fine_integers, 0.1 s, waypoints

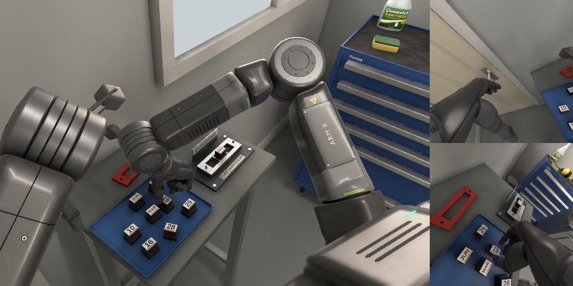R 458 -284 59, 4 19 -98, -23 -96 -19, 14, tips 15 26 124, 15 67 126, 6 43 74, -10 41 66, -22 39 60. L 518 -48 268, 0 0 -100, -100 0 0, 96, tips 15 12 123, 21 -106 124, 4 -106 125, -13 -107 122, -28 -104 102. Camera 211 113 662, 24 -69 -68, -92 -38 6
45821,-28435,5868,-29312,3405,-291,1377,1504,2637,12430,1510,6729,12586,586,4299,7423,-1019,4051,6559,-2167,3860,5952,51793,-4795,26783,-22223,22202,45,9600,1503,1196,12309,2111,-10563,12425,398,-10616,12531,-1256,-10692,12153,-2815,-10435,10223

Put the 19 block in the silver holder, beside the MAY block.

45911,-28328,4788,-29318,3404,-290,798,1504,3037,12430,1510,6129,12536,664,4328,7400,-1030,4172,6440,-2137,3864,5956,51794,-4802,26786,-22226,22196,20,9600,1503,1196,12309,2111,-10563,12425,398,-10616,12531,-1256,-10692,12153,-2816,-10435,10224
